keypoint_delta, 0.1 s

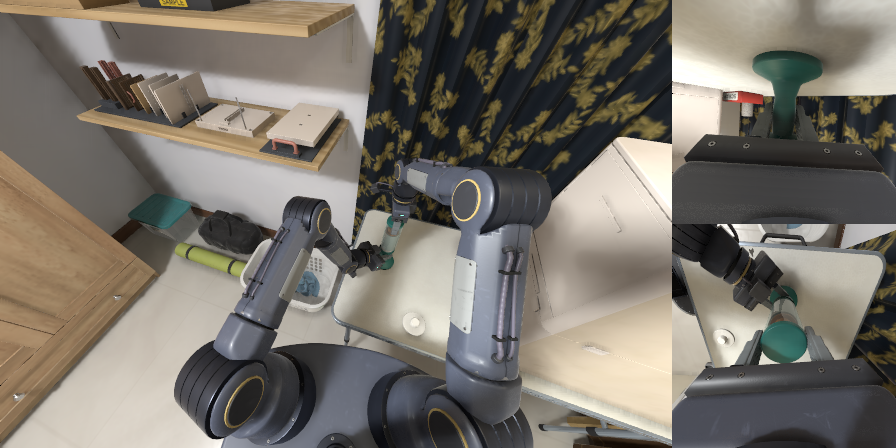R 204 598 500, 0 100 0, 19 0 98, 58. L 205 780 500, 77 45 45, -50 0 87, 31. Base. Camera 842, 0 77 64, 100 0 0

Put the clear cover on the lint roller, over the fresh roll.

R499514500502500506500499494 L500502501516502472485501525 B500500500
